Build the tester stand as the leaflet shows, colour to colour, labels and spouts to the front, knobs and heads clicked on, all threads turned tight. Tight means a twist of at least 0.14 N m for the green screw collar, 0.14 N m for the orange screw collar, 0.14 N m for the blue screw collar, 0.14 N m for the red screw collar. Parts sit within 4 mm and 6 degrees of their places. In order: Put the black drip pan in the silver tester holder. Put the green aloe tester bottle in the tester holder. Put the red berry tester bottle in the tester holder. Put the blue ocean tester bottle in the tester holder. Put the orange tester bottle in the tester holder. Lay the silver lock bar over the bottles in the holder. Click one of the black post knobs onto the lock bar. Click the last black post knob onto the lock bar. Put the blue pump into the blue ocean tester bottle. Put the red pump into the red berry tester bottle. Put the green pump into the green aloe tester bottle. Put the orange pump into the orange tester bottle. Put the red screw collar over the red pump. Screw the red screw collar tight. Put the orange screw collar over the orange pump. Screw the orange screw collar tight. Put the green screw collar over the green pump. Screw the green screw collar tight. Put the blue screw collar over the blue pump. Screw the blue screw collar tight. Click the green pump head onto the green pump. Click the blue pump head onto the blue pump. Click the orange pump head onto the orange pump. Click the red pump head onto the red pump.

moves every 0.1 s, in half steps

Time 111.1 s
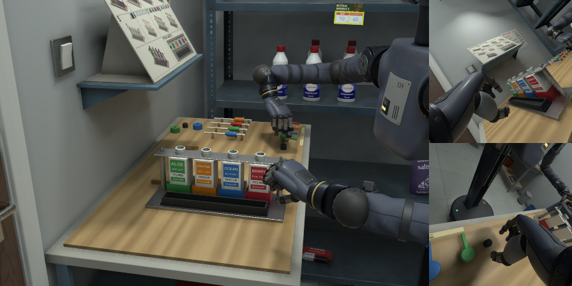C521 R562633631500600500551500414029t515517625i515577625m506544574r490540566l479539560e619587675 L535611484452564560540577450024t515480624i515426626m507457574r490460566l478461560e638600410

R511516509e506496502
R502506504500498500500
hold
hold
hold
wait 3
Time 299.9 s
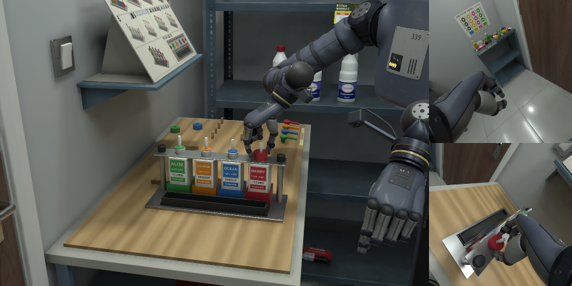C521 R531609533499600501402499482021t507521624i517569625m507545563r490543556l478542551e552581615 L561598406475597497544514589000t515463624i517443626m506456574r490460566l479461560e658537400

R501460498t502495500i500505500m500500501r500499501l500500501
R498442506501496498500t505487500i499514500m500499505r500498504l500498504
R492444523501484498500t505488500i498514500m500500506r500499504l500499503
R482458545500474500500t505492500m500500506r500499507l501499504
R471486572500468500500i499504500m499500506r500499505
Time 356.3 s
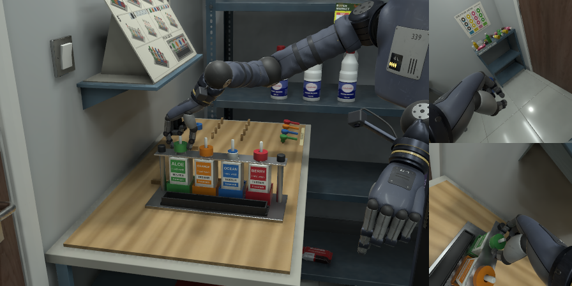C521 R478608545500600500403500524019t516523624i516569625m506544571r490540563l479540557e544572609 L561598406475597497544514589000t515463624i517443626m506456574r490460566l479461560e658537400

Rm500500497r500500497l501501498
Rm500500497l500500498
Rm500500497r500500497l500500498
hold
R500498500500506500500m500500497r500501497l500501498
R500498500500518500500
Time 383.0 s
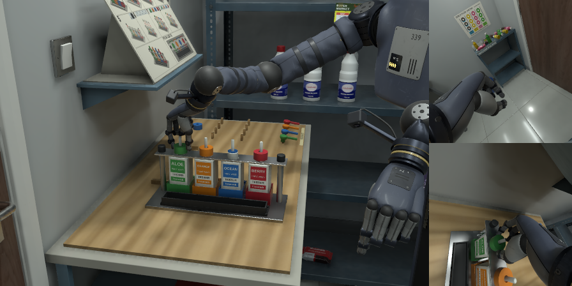C521 R478609545500600500433500574016t503525624i521568626m506545569r490542562l479541556e542572592 L561598406475597497544514589000t515463624i517443626m506456574r490460566l479461560e658537400

Rt512512498i496487497
Rt511506499i497494498
Rt511497501i497503500
Rt508494501i499506500
hold
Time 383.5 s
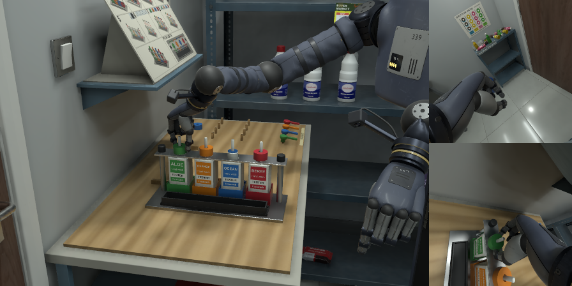C521 R479608546500600500433500574022t513521624i515571626m506545569r490542562l479541556e542573592 L561598406475597497544514589000t515463624i517443626m506456574r490460566l479461560e658537400

hold
hold
hold
hold
Rm500499504r500500502l500500502
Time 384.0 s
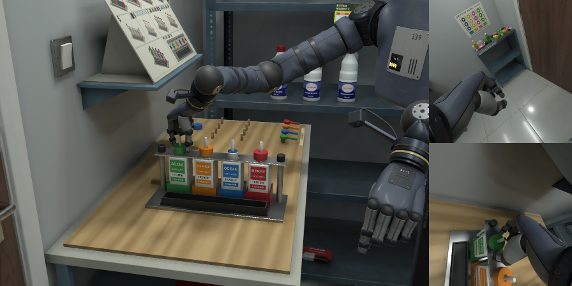C521 R478608546500600500433500574026t515518625i515574626m506545569r490542562l479541556e542572592 L561598406475597497544514589000t515463624i517443626m506456574r490460566l479461560e658537401

Rm500499505
Ri500501500r500500502
R500500500500490500500t500499500i500502500l500499501
R500500500500476500500r500499501
R501500503500464500500l500499501
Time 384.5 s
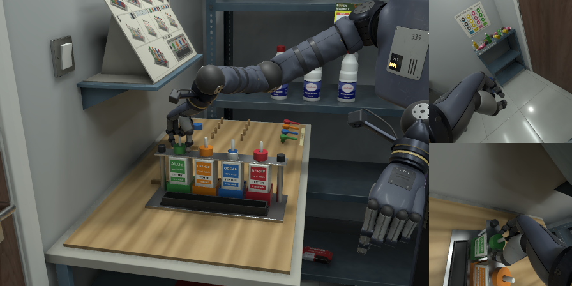C521 R478608545500600500427500568027t515518625i515576626m506544574r490542564l478540558e542573594 L561598406475597497544514589000t515463624i517443626m506456574r490460566l479461560e658537400

R501500503500456500500r500499501e502496547
R499500502500452500500r500499501
R500498500500452500500l501500501
R500500500500458500500r500499501
R500500500498468499500
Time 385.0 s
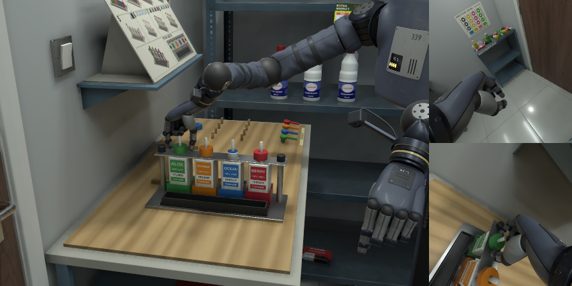C521 R478608546500600501405500532028t515517625i515576626m506544574r490540566l479540559e544572606 L561598406475597497544514589000t515463624i517443626m506456574r490460566l479461560e658537401

R500500500498482499500
hold
R502500501500498500500
hold
Rt500503500i500495500
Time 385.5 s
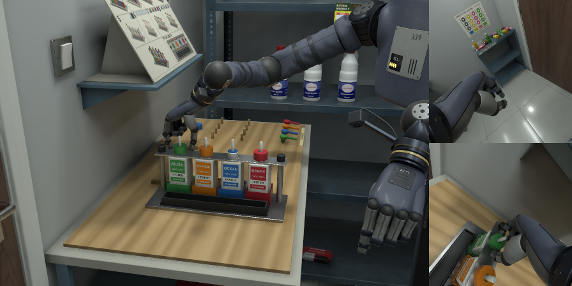C521 R479608545500600500403500523028t515517625i515576626m506544574r490540566l479540560e544572609 L561598406475597497544514589000t515463624i517443626m506456574r490460566l479461560e658537401

R499500502t500506500i500492500
Ri500493499
Rt500505500i500497499
Rt500502500i500494499
Rt500511498i501486497m500500499r500501498l500500499
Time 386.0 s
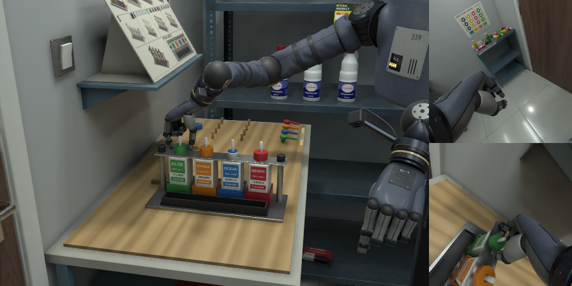C521 R478609546501600500403500524021t515522625i515571626m506544574r490540566l479540560e544572609 L561598406475597497544514589000t515463624i517443626m506456574r490460566l479461560e658537401

Rt502519495i503478494m500500497r500500497l500500497
Rt502524493i504475492
Rt502523493m500500497r500500497
Ri503475492m500500497r500500497l501501498
Rm500500497l501501498
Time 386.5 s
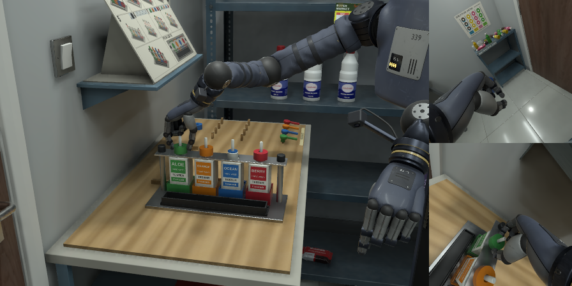C521 R478609546501600500403500524018t515523624i516569625m506544569r490540561l479540556e544572609 L561598406475597497544514589000t515463624i517443626m506456574r490460566l479461560e658537401

Rm500500497r500500497l501501498
Rm500500497l500500498
R500498500500512500500
R500498500500524500500m500500497r500501497l500500498
R501498498500532500500
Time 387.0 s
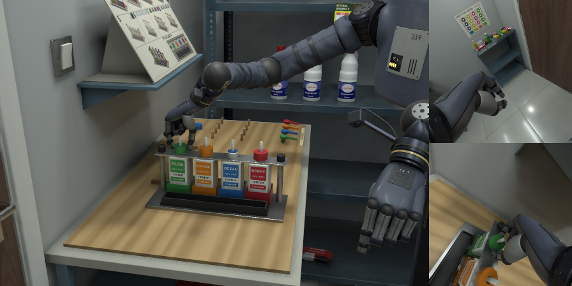C521 R478609546500600500406500535018t513523624i515569625m506544565r490541558l479541553e544572606 L561598406475597497544514589000t515463624i517443626m506456574r490460566l479461560e658537401

R501498498500538500500
R503498499500540500500t506523494m500501498r499501499l500501498e493496464
R502498501500540500500
R502498501500538500500t511523494r500501499
R504498501500534500500
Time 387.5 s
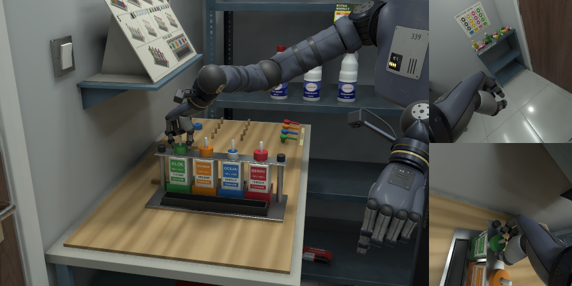C521 R478609545500600499424500565018t506524623i517568625m506545563r490542556l478542551e542572597 L561598406475597497544514589000t515463624i517443626m506456574r490460566l479461560e658537400

R504498501501528498500t516523494i502477493r500502499
R504498501501522498500
Rt518523494
R503498499500506500500
Rt520524494i500477492
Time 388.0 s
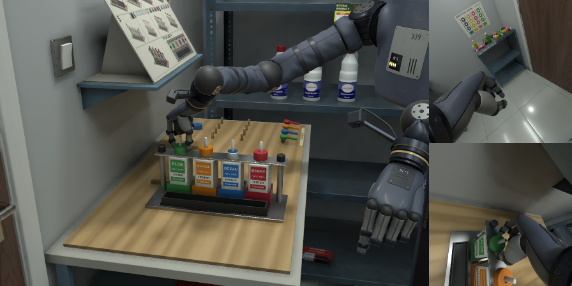C521 R478609546499600500432500574018t506524623i519568626m506545563r490543556l478542551e542572593 L561598406475597497544514589000t515463624i517443626m506456574r490460566l479461560e658537400

hold
Rt517521495i499480493
Rt507509499i499492498
Rt499500500i501500500
R503496499t497498499i501502500
R501494498t498497499i502503500
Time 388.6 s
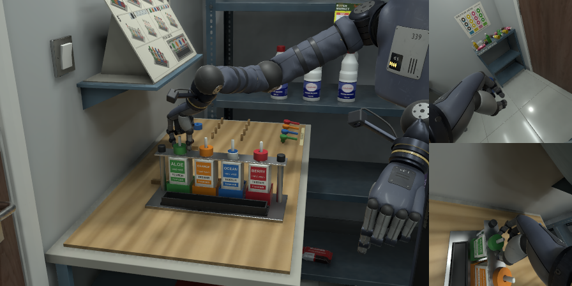C521 R478608546500600500433500574020t506522623i518570626m506545563r490543556l478542551e542572592 L561598406475597497544514589000t515463624i517443626m506456574r490460566l479461560e658537400

R500472500t499496500i501503500
R501446503t503490501i500510500m500499504r500498504l500499503
R507456529500496500500t506487501i498515499m500499506r500499503
R514492562501488498500t507490501i497512500r500498507l501498506
R518524584501484498500t505494500m500500506r500500504l500499503e522514597
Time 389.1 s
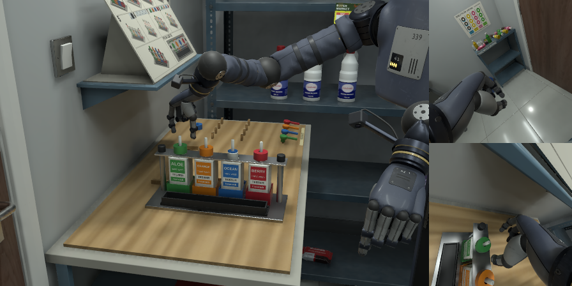C521 R480601554500600500429500570041t512509624i517585626m506544568r490541561l478540555e542571599 L561598406475597497544514589000t515463624i517443626m506456574r490460566l479461560e658537400

R520540593500484500500t503498500i498501500m500500506r500500504e533516606
R520546595500484500500t502499500r500500502l500500502e542514607
R520544593500482500500r500500502
R519540594500482500500t501500500r500500502
R517536598500484500500r500500502l500500502
